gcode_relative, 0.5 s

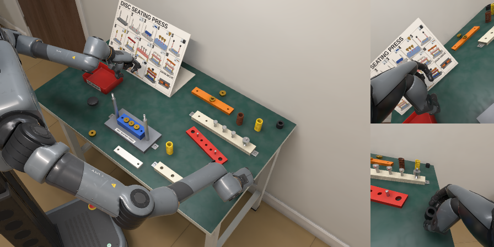R 664 -332 23, 0 38 -93, 100 0 0, 40, tips 17 18 123, 26 75 125, 6 75 125, -13 41 67. L 490 259 145, 0 0 -100, -97 -26 0, 19, tips 17 -22 108, 26 -70 109, 6 -44 75, -13 -40 67. Base. Camera 182 -833 1222, 29 54 -79, 88 -47 0

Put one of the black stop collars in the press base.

T1 G91 G1 X0.0 Y0.0 Z0.0 A0.0 B0.0 C0.0 S28.9
T1 M100 (thumb) 0.1 4.0 0.1
T1 M100 (index) -0.5 -7.7 0.0
T1 M100 (middle) 0.0 -7.6 0.0
